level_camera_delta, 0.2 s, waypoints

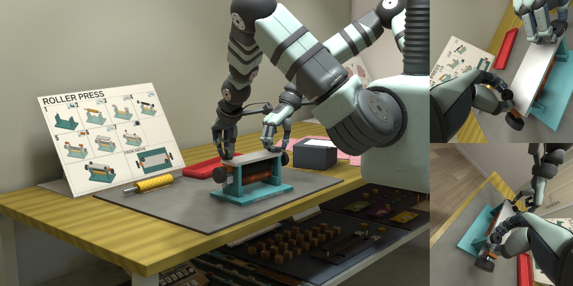R 164 363 1576, 0 100 0, -84 0 -54, 28, tips 12 19 104, 20 61 106, 5 60 105, -8 36 47. L 26 362 1501, 1 100 -2, 35 -2 -94, 28, tips 14 -20 104, 21 -60 105, 5 -61 105, -8 -36 47. Base. Camera 493, 0 22 98, 100 2 0

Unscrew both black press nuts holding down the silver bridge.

R499500499500555501501t500499500i500501500m500501500r500499504 L500501501501556499501t499502500i499499500m501501500r500501505 B500500500
